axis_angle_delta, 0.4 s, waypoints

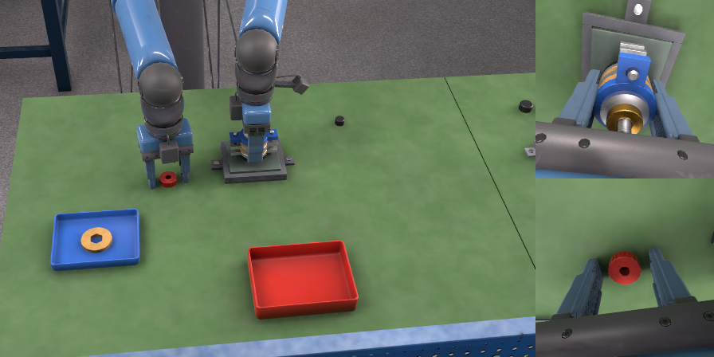R 398 -319 12, 0 0 -100, 34 94 0, 54. L 449 -155 49, -1 0 -100, 87 -49 0, 54. Base. Camera 1344 -830 1059, -56 45 -70, 60 80 4

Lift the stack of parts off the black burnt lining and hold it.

right position: 0.1 -0.1 1.1; rotation: 0.08 0.65 0.75 0.1
left position: 0.0 0.0 0.5; rotation: -0.21 -0.78 0.59 0.5; gripper: 4.4
base: 0.0 0.0 0.0
